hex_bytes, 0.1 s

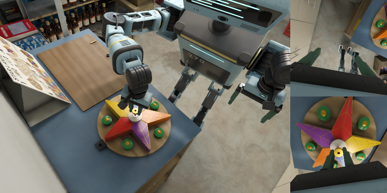R 24 690 456, 0 100 0, -92 0 39, 26. L 412 546 388, 0 100 0, -80 0 60, 110. Base. Camera 784, 7 79 61, 100 -9 0

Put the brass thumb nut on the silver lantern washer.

8027FF80D800800800FFF800800800800800800000800800800
